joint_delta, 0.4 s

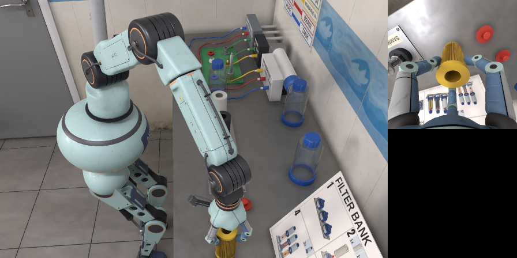R joints 54 46 84 8 47 -99, 325 -474 111, 0 1 -100, 78 63 1, 50, tips 0 -32 146, 29 17 146, -29 17 146. Torso joints 291. Base. Camera 248 -941 931, 1 74 -68, 100 -4 -3

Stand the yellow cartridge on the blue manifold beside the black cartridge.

R472403583497509563485t500522491i474484488m527484487 B500500500
